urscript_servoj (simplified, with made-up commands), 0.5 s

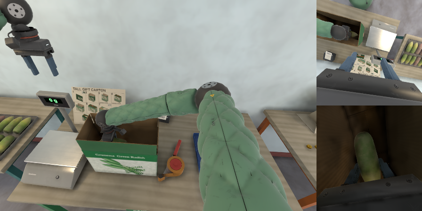R joints 77 34 -108 94 74 -66 -5, 759 -123 181, 1 -1 -100, -94 33 -1, 53. L joints 92 27 -81 87 93 -103 40, 851 56 618, -7 3 -100, 34 94 0, 70. Torso joints 921. Base. Camera 235 -224 915, 70 -23 -68, -29 -96 2
right: servoj([1.3384, 0.5919, -1.8889, 1.6474, 1.2983, -1.1491, -0.0834])
right: rq_move(132)
left: servoj([1.5981, 0.4772, -1.4131, 1.5174, 1.6214, -1.7904, 0.7046])
left: rq_move(92)
set_torso([0.921])
set_base([0.000, 0.000, 0.0000])

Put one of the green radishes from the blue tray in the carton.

right: servoj([1.2123, 0.4729, -1.9301, 1.4388, 1.1458, -1.0214, -0.0528])
right: rq_move(139)
left: servoj([1.5992, 0.4778, -1.4123, 1.5195, 1.6225, -1.7914, 0.7064])
set_torso([0.920])
set_base([0.000, 0.000, -0.0006])
